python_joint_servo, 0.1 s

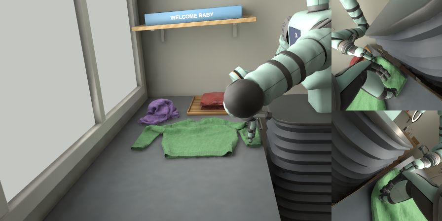R joints 11 40 -33 131 94 -98 -18, 245 -112 808, 0 0 -100, -24 97 0, 0, tips 12 30 105, 19 39 105, 6 40 106. L joints 64 52 -92 131 67 -45 9, 248 49 812, 0 0 -100, 17 99 0, 30, tips 12 -18 104, 18 -61 105, 4 -61 105. Torso joints 251. Base. Camera 323 1092 1290, 21 -92 -32, -98 -19 -9
right.servo_j([0.191, 0.703, -0.585, 2.293, 1.642, -1.703, -0.316])
right.gripper.move(0.000)
right.move_thumb(0.012, 0.030, 0.105)
right.move_index(0.019, 0.039, 0.105)
right.move_middle(0.006, 0.040, 0.106)
left.servo_j([1.110, 0.910, -1.603, 2.285, 1.170, -0.777, 0.153])
left.gripper.move(0.030)
left.move_thumb(0.012, -0.018, 0.104)
left.move_index(0.018, -0.061, 0.105)
left.move_middle(0.004, -0.061, 0.105)
torso.move(0.251)
base.move(0.000, 0.000, 0.000)

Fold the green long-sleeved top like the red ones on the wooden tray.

right.move_thumb(0.015, 0.054, 0.095)
right.move_index(0.015, 0.025, 0.098)
right.move_middle(0.004, 0.032, 0.101)
left.servo_j([1.105, 0.909, -1.604, 2.281, 1.164, -0.775, 0.150])
left.move_thumb(0.013, -0.018, 0.104)
left.move_middle(0.004, -0.060, 0.105)
